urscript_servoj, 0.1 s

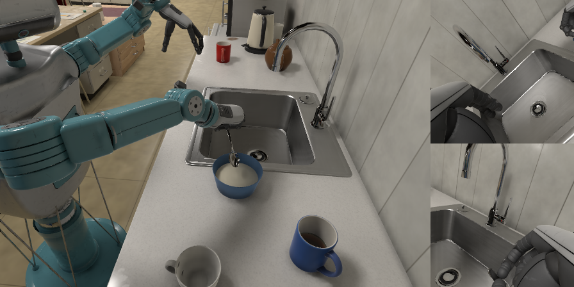R joints 123 23 -110 81 -85 31 -124, 648 12 125, 0 49 -87, 95 26 15, 0, tips 18 36 106, 19 54 108, 6 38 69. L joints 122 59 -64 113 87 -104 52, 473 277 249, 0 0 -100, -100 0 0, 96, tips 15 12 123, 21 -106 124, 4 -106 125. Torso joints 218. Camera 651 -619 560, -5 79 -61, 100 8 3
servoj([2.1432, 0.3978, -1.9117, 1.4221, -1.4851, 0.5395, -2.1653]) # right
rq_move(255) # right
set_thumb([0.018, 0.036, 0.106]) # right
set_index([0.019, 0.054, 0.108]) # right
set_middle([0.006, 0.038, 0.069]) # right
servoj([2.1359, 1.0341, -1.1222, 1.9774, 1.5104, -1.8101, 0.9041]) # left
rq_move(0) # left
set_thumb([0.015, 0.012, 0.123]) # left
set_index([0.021, -0.106, 0.124]) # left
set_middle([0.004, -0.106, 0.125]) # left
set_torso([0.218])

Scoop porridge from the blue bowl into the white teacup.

servoj([2.1308, 0.3882, -1.9125, 1.4079, -1.4973, 0.5184, -2.1465]) # right
set_thumb([0.018, 0.040, 0.104]) # right
set_index([0.020, 0.050, 0.106]) # right
